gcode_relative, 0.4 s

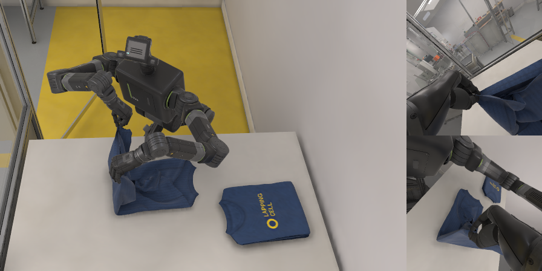R 373 102 1097, 25 -9 -96, -50 84 -20, 0, tips 15 39 124, 16 54 125, 7 46 63, -10 43 55, -22 42 50. L 567 261 1097, 18 -16 -97, -71 67 -24, 0, tips 14 -43 124, 22 -51 126, 2 -49 126, -13 -47 121, -27 -49 109. Base. Camera 1244 970 2465, -57 -31 -76, -55 83 8

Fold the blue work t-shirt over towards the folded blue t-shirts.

T1 G91 G1 X0.0 Y-1.5 Z0.1
T2 G91 G1 X0.0 Y-1.4 Z0.3
